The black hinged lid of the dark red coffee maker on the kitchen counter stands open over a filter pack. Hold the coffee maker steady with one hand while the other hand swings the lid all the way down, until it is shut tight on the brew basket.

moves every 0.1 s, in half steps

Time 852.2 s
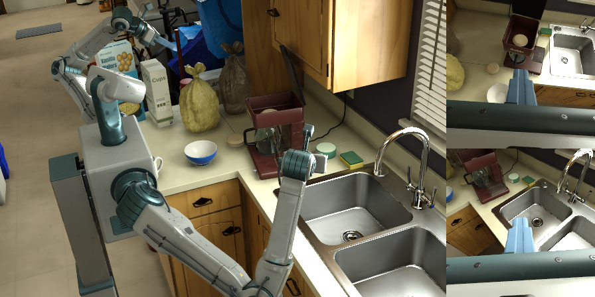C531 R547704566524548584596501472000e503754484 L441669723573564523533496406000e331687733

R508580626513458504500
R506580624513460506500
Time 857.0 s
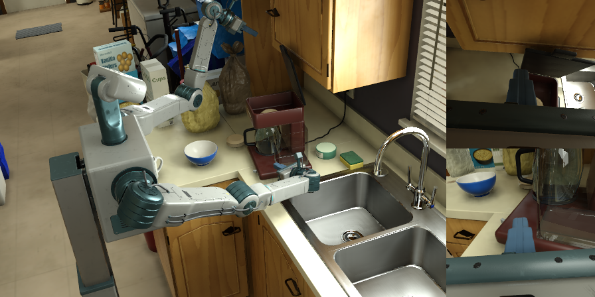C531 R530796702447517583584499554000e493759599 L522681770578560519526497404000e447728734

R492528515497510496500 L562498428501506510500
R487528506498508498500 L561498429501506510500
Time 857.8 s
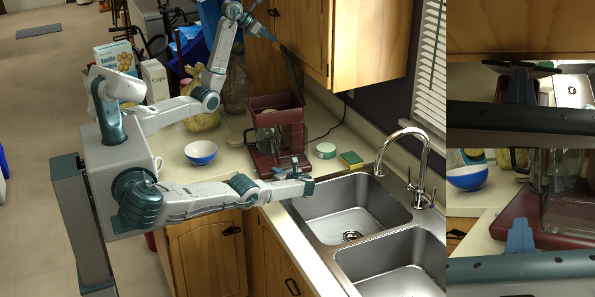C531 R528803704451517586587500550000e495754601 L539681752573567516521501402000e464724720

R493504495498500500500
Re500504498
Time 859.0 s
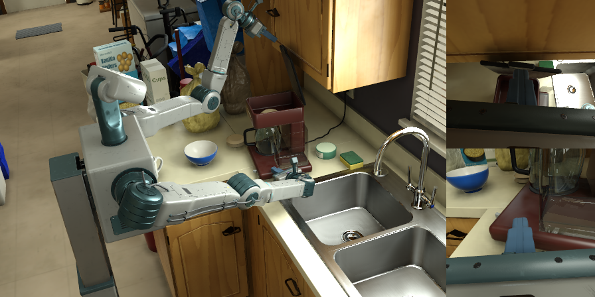C531 R528803705451517586587500550000e495754601 L539681752573567515520501402000e464724719

hold
R495504493 L531500502
L560504508
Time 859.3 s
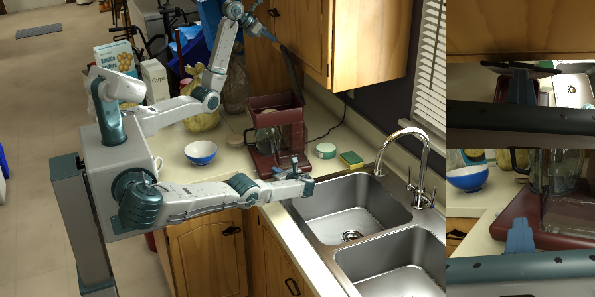C531 R528803705451517586587500550000e495754601 L540681752573567515520501402000e465724719

L580512509500502502500
L580524509
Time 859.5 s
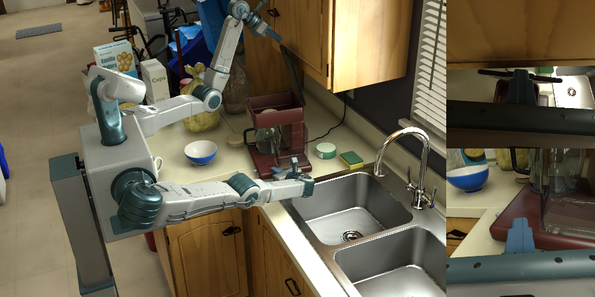C531 R527803705451517585587500550000e495754601 L546682753572567515520501402000e467721717

L566536507
L543546506
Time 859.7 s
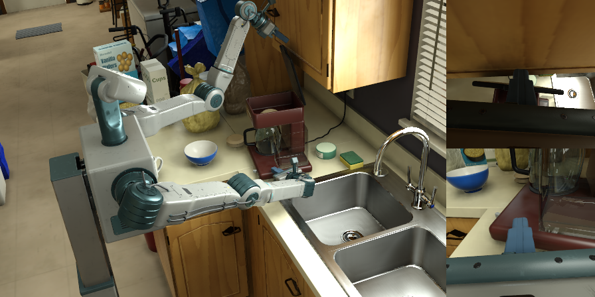C531 R528803704451517586587500550000e495754601 L552685753572568515519501402000e468720715

L506550501
L473550496500500502500
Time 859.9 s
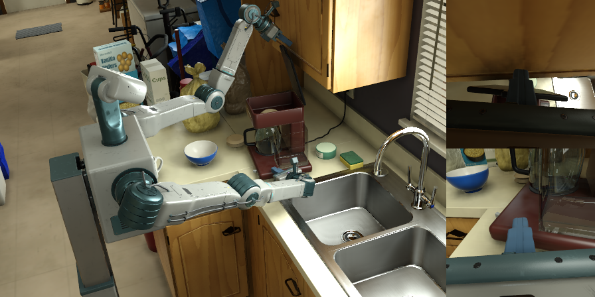C531 R528803704451517586587500550000e495754601 L554689754572568515519501402000e468722715

L438548489
L413550484499500506500
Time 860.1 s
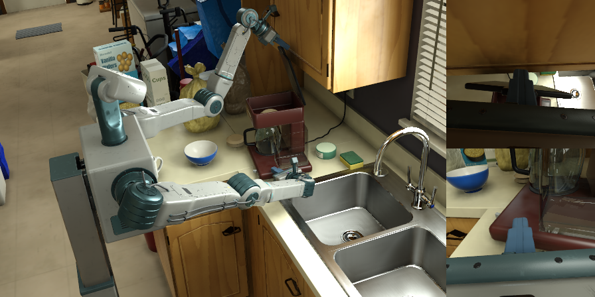C531 R528803705451517585587500550000e495754601 L550692753572568515519501402000e466728716

L399562484499502506500
L394572483497502508500
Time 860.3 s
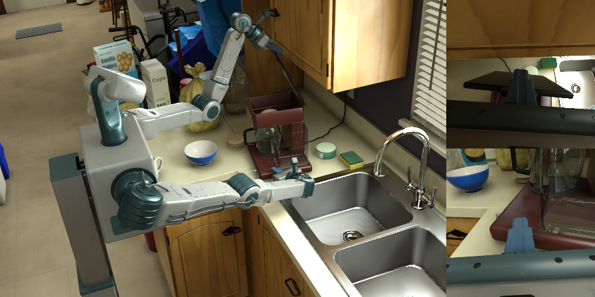C531 R527803704451517585587500550000e495754601 L543696752571569515519501402000e462735719

L394586483497502508500
L403600486497502510500
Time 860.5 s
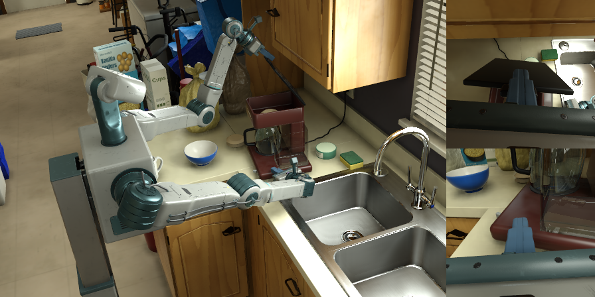C531 R527803704451517585587500550000e495754601 L534702750570570514519501402000e456742723

L415612488499502510500
L428622490499502510500
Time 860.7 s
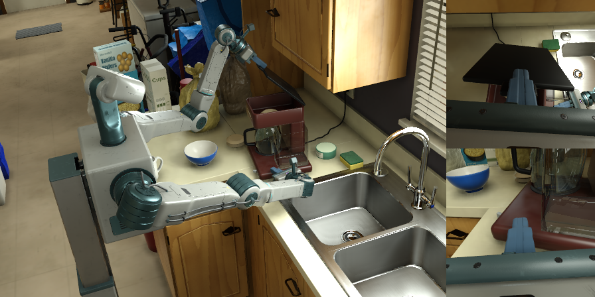C531 R527803704451517585587500550000e495754601 L526710749568572513518501402000e448749727

L442632492497502510500
L448626489497502510500
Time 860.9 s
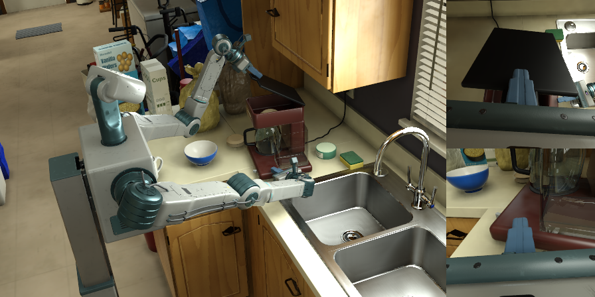C531 R528803705451517586587500550000e495754601 L522721749566574513518501402000e439757730

L460616490497504508500
L473604492499502506500
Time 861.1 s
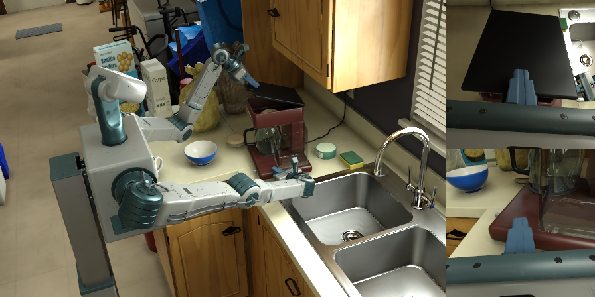C531 R528803705451517586587500550000e495754601 L518730748565575512517501401000e431762731

L487586496499502504500
L495568497
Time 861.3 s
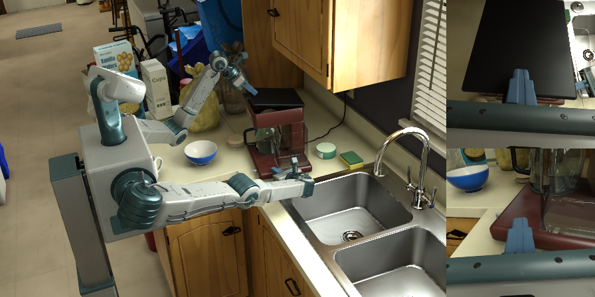C531 R527803704451517585587500550000e495754601 L516738748564576511517501401000e425766731

L500550498
L500538498
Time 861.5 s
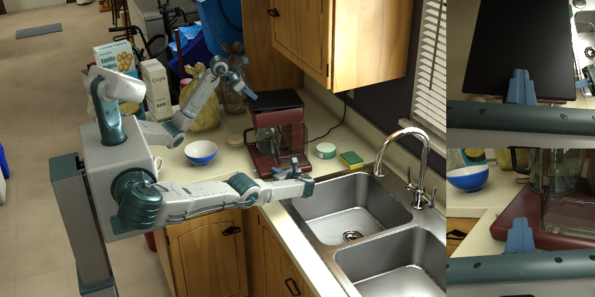C531 R527803704451517585587500550000e495753601 L516743748564576511516501401000e423768731

L498524498
hold
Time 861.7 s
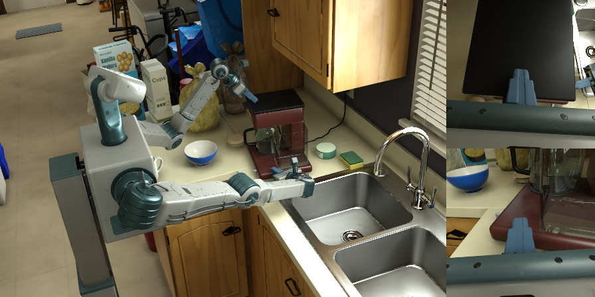C531 R527803704451517585587500550000e495753601 L516745748564576511516501401000e421770731

hold
L500506498500500502500
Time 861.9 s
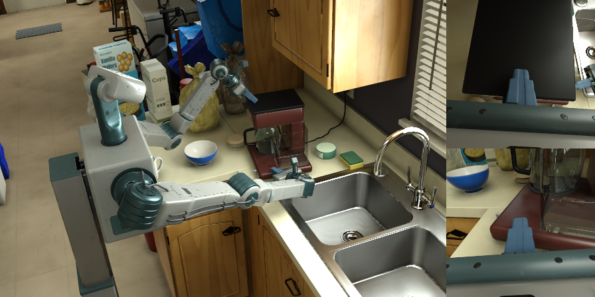C531 R527803704451517586587500550000e495753601 L516745748564576511516501401000e421770731

hold
hold
R507480479502494502500e501512490 L498476498500500500540
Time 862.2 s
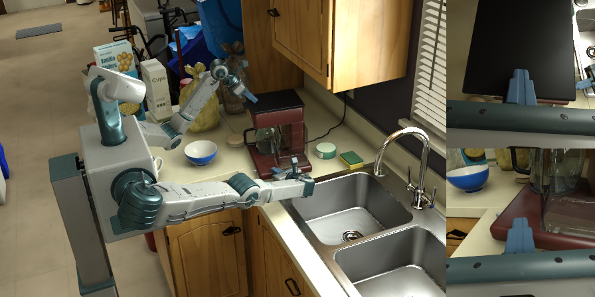C531 R527803704451517586587500550000e495753601 L516745748564576512516501401000e421770731

R519458461507488503500e505514481 L494448499499500496540
R529436437509482505500e520502473 L481416497501500494540
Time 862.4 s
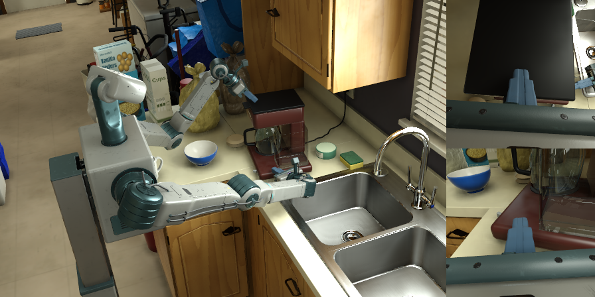C531 R529802703449516585586501552000e495755600 L516743748564576511516501401000e421769732

R529426419511478505500e526498468 L467398493503500495540
R527426405509476505500 L448396487506500497540
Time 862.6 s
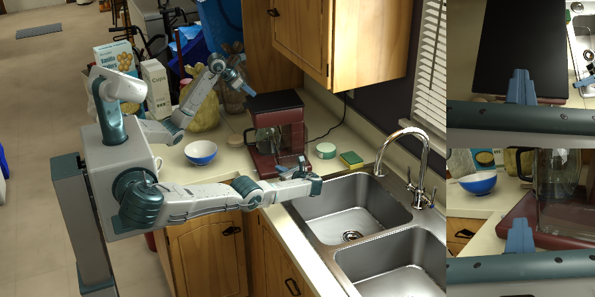C531 R532797698444513582583500556000e498755598 L514736748566575512516501401008e422765734

R524428400507476505500 L434406487506500499540
R524432400507476505500 L423422485506500501540
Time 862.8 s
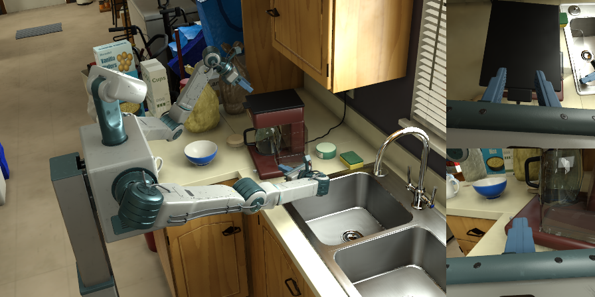C531 R535791690439511578579500562000e499755595 L510728747566574513516503401048e421761737

R521440404505476503500 L421436485507500503540
R514456429505482503500 L439458486505500503540
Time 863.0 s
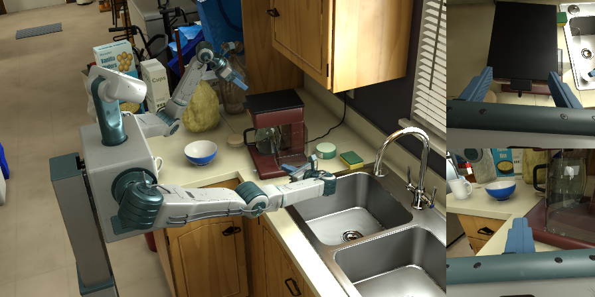C531 R537787683434509574575500566000e501756592 L503723746566574514516505401088e417757740

R506472457 L464476491502500502522
L485490494
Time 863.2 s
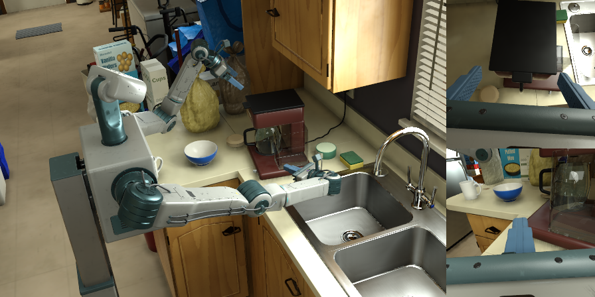C531 R538784679431508572572500569000e504753591 L499720746565574515517506402110e415755742

hold
hold
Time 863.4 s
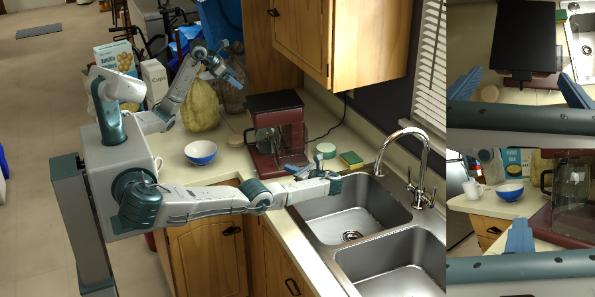C531 R539784678430507571572500570000e504752591 L499720745565575515516506402110e414754742

hold
hold
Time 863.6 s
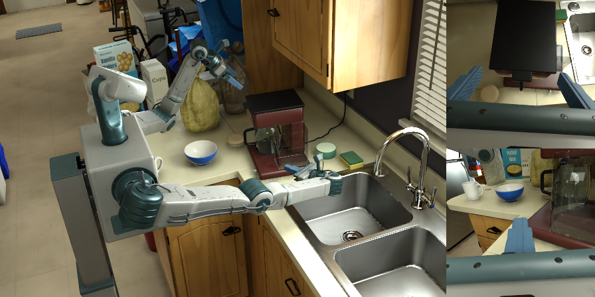C531 R539784678430507571571500570000e504752591 L499720746565575515516505401110e414754742

hold
L497496496
L497496496
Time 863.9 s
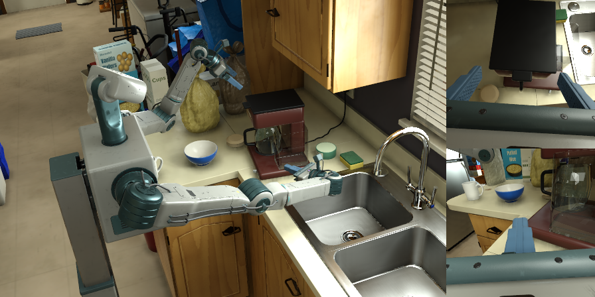C531 R539784678430507571571500570000e504752591 L499720745565575515516506402110e414754742

L497494494
hold
hold
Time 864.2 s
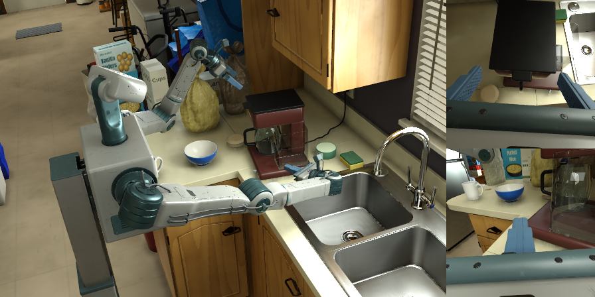C531 R539784678430507571571500570000e504752591 L499720745565575515516506402110e414754742

hold
R493494495500500500540
R493494495500500500540
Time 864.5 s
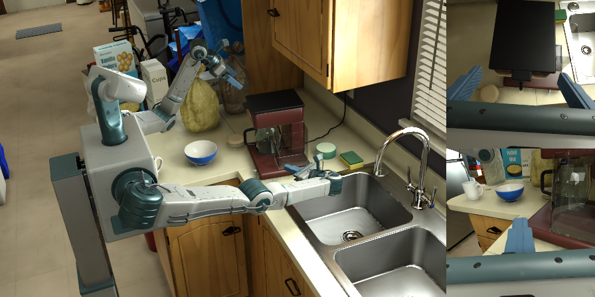C531 R538784678430507571571500570000e504752591 L499720745565575515516506402110e415754742

R493494495500500500540
R493496493500500500540
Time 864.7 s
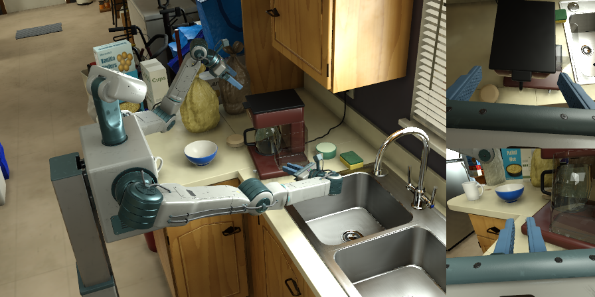C531 R538784678430507571571500570028e504752591 L499720745565575515516506402110e415754742

R493496493500500500540
R495496493500500500540
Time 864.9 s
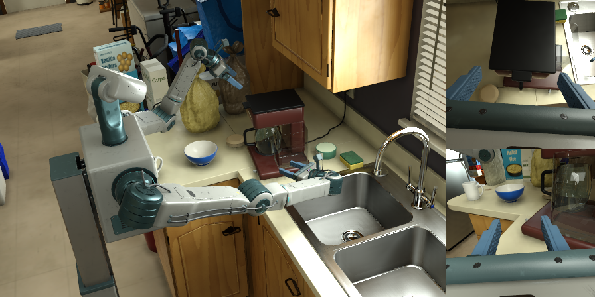C531 R538784678430507571571500570067e504753591 L499720745565575515516506402110e415754742

R495496495500500500540
R495496495500500500524
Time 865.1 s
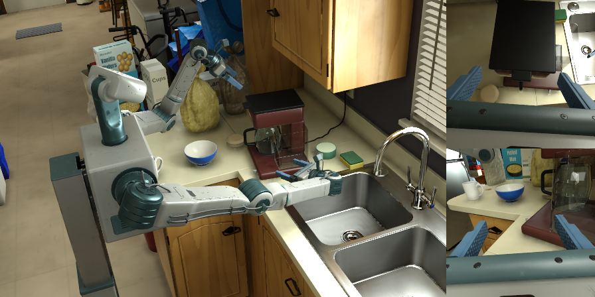C531 R538784678430507571571500570107e504752591 L499720745565575515516506402110e415754742

Re498504498
Re494512499
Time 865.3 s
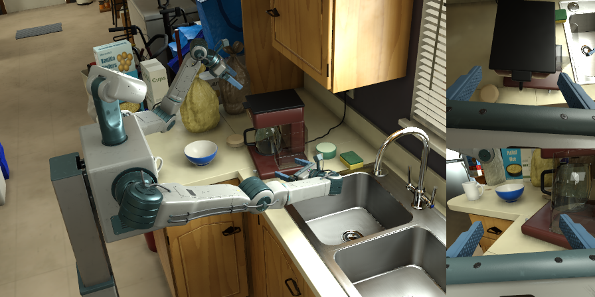C531 R539784678430507571571501570110e505751591 L499720745565575515516506402110e415754742

Re494512499
Re498500500
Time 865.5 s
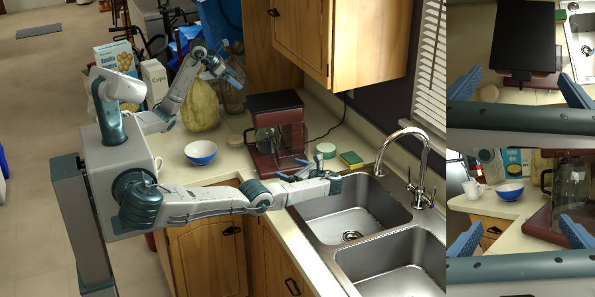C531 R539784678430508571571501570110e504753591 L499720745565575515516506402110e415754742

Re500496498
Re500494500
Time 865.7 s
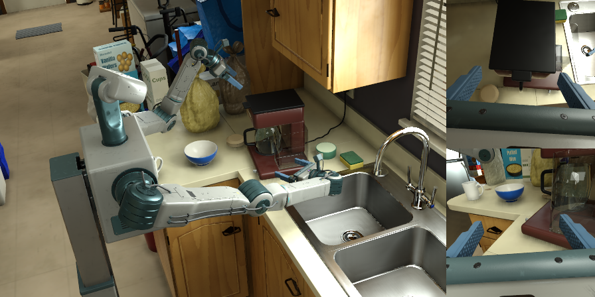C531 R539784678430508571571501570110e504753591 L499720745565575515516506402110e415754742

R493494495e498494500
Re500494500
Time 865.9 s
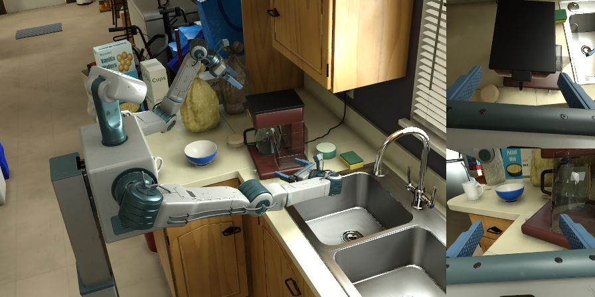C531 R538784678430508571571501570110e504753591 L499720745565575515516506402110e415754742

Re500494500
Re500494500
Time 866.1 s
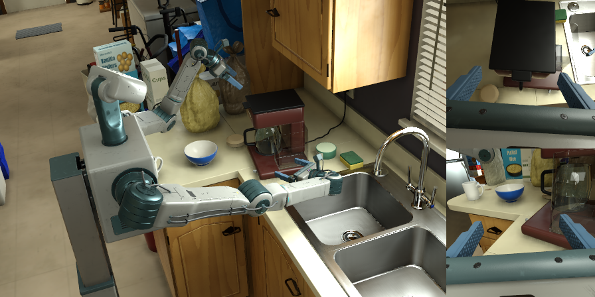C531 R538784678430508571571501570110e504753591 L499720745565575515516506402110e415754742

Re500494500
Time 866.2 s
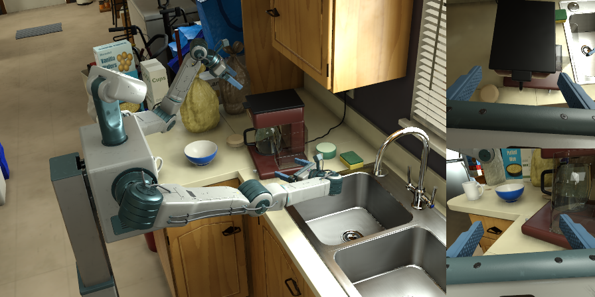C531 R538784678430508571571501570110e504753591 L499720745565575515516506402110e415754742

Re500494500
Re500494500
done
